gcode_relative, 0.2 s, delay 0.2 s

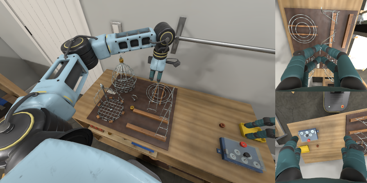R 387 -274 348, 0 0 -100, 0 100 0, 112, tips 19 -66 131, 19 66 131, -19 66 131, -19 -66 131. L 513 154 292, 0 0 -100, -98 -19 0, 0, tips 19 6 130, 19 -7 130, -19 -5 130, -19 6 130. Base. Head 30 50. Camera 121 38 664, 55 32 -77, 50 -87 0

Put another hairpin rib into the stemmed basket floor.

T2 G91 G1 X-16.4 Y15.7 Z5.9 A0.0 B-0.1 C7.2 S0.0
